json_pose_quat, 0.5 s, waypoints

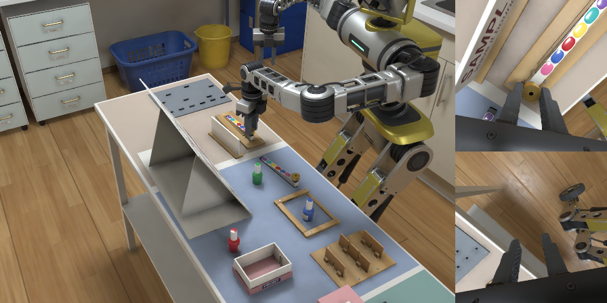R 269 -337 127, 0 0 -100, -95 31 0, 30. L 428 -48 48, 0 0 -100, -79 -62 0, 25. Base. Camera 864 1187 950, -22 -76 -61, -96 28 -1
{"right": {"position": [0.269, -0.337, 0.127], "rotation": [0.002, 0.589, -0.808, -0.001], "gripper": 0.030}, "left": {"position": [0.428, -0.048, 0.048], "rotation": [0.001, 0.900, -0.437, -0.001], "gripper": 0.025}, "base": [0.000, 0.000, 0.000]}

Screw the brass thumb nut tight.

{"right": {"position": [0.270, -0.338, 0.127], "rotation": [-0.001, 0.588, -0.809, 0.002]}, "left": {"gripper": 0.040}}
